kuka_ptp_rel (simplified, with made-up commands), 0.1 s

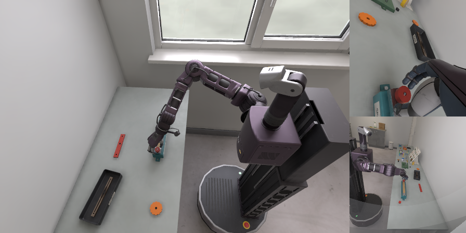R joints 107 31 -127 104 72 -27 40, 516 -24 72, 0 0 -100, 69 73 0, 35, tips 12 16 104, 20 63 105, 5 64 105, -8 33 55, -18 33 50. Torso joints 602. Base. Camera 340 433 942, 10 -61 -78, -99 -10 -4

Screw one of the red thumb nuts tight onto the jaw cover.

PTP_REL {A1 0.00, A2 0.00, A3 -0.03, A4 -0.03, A5 0.04, A6 0.04, A7 -0.05}
GRIP(33.8)
SET_thumb({thumb_x -0.4, thumb_y 2.6, thumb_z 0.3})
SET_index({index_x -0.7, index_y -2.1, index_z 0.0})
SET_middle({middle_x 0.0, middle_y -2.5, middle_z 0.0})
